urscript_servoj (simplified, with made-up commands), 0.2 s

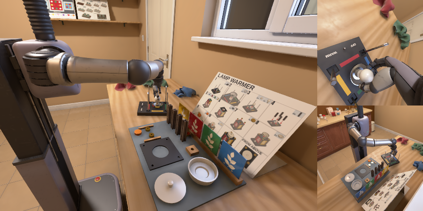R joints 87 19 83 79 -92 -66 -19, 523 41 85, 3 -38 -92, 21 91 -37, 40, tips 12 13 105, 20 66 105, 5 65 105, -8 33 55. Torso joints 829. Base. Camera 232 -715 458, 33 82 -47, 93 -36 2
servoj([1.5229, 0.3233, 1.4562, 1.3832, -1.6038, -1.1505, -0.3353])
rq_move(129)
set_thumb([0.012, 0.013, 0.105])
set_index([0.020, 0.066, 0.105])
set_middle([0.005, 0.065, 0.105])
set_ring([-0.008, 0.033, 0.055])
set_torso([0.829])
set_base([0.000, 0.000, 0.0000])

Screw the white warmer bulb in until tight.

servoj([1.4913, 0.3005, 1.5140, 1.2949, -1.4346, -1.2548, -1.0967])
rq_move(130)
set_ring([-0.008, 0.034, 0.055])
set_torso([0.826])
set_base([0.000, 0.000, 0.0003])
